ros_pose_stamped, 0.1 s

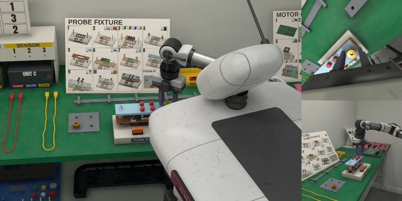R 681 -64 112, 0 0 -100, -71 -70 0, 39. Camera -642 568 1205, 74 -32 -60, -37 -93 3
pose: {position: {x: 0.6813, y: -0.0640, z: 0.1119}, orientation: {x: 0.923, y: -0.386, z: 0.000, w: 0.001}}
gripper: {position: 0.0386}

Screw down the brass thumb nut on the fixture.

pose: {position: {x: 0.6813, y: -0.0640, z: 0.1121}, orientation: {x: 0.938, y: -0.347, z: 0.000, w: 0.001}}
